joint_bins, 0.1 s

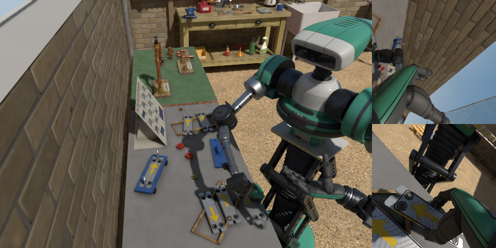R joints 62 11 -83 71 94 -98 -108, 355 6 60, 2 -9 -100, -98 19 -4, 51, tips 15 13 125, 23 79 125, 6 79 126, -10 42 56, -22 41 52. L joints -9 32 20 123 130 -55 92, 394 210 448, 8 -64 77, -62 57 54, 96, tips 15 12 123, 21 -106 124, 4 -106 125, -13 -107 122, -28 -104 102. Torso joints 384. Base. Camera 1022 481 1028, -48 -66 -58, -80 60 -2

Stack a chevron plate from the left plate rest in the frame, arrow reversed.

131 131 132 135 131 124 134 97 128 128 128 128 128 128 128 128 128 128 128 128 128 128 128 128 128 128 128 128 128 128 255 128 128 128 128 128 128 128 128 128 128 128 128 128 128 128 128 128 128 128
